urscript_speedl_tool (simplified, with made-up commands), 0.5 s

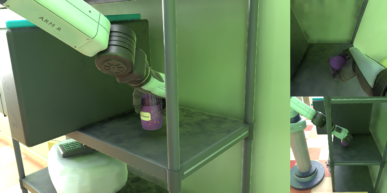R 1 228 728, -19 85 50, 92 -3 40, 50, tips 14 15 124, 21 80 125, 4 80 125, -13 74 121, -28 76 109. Camera 316, -1 27 96, 100 5 0

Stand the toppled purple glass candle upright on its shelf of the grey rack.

speedl(in_tool([-0.005, 0.004, 0.006, -0.01, 0.01, 0.05]), a=5)
rq_move(160)
set_thumb([0.000, 0.000, 0.000])
set_index([0.000, 0.000, 0.000])
set_middle([0.000, 0.000, 0.000])
set_ring([0.000, 0.000, 0.000])
set_little([0.000, 0.000, 0.000])
